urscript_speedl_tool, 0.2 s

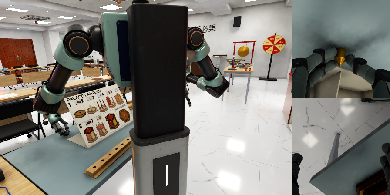R 255 415 1175, 0 100 0, -94 0 -34, 126, tips 0 -75 146, 12 74 147, -12 74 147. L -522 477 931, 50 87 0, 0 0 100, 14, tips 0 16 146, 12 -15 146, -12 -15 146. Base. Camera 1249, -1 28 96, 100 3 0

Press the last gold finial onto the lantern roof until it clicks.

speedl(in_tool([0.000, 0.000, 0.000, 0.00, 0.00, 0.00]), a=5) # right
rq_move(0) # right
set_thumb([0.000, 0.000, 0.000]) # right
set_index([0.000, 0.000, 0.000]) # right
set_middle([0.000, 0.000, 0.000]) # right
speedl(in_tool([-0.002, -0.002, -0.004, 0.00, 0.00, 0.00]), a=5) # left
rq_move(255) # left
set_thumb([0.000, -0.033, -0.018]) # left
set_index([0.000, 0.026, -0.014]) # left
set_middle([0.000, 0.026, -0.010]) # left
set_base([0.000, 0.000, 0.00])
